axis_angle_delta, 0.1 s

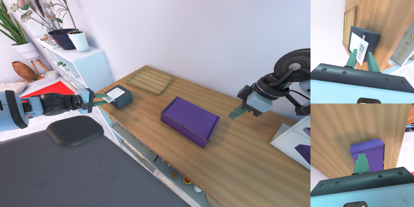R 561 -62 160, -4 18 -98, -100 8 5, 0. L 379 508 83, 86 -6 -51, -51 2 -86, 30. Base. Head 34 46. Camera 194 46 472, 57 39 -72, 56 -83 0

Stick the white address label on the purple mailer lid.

right position: 0.0 0.0 0.0; gripper: 0.0
left position: -0.1 0.0 0.0; gripper: 0.0
base: 0.0 0.0 0.0
head: -0.1 0.0
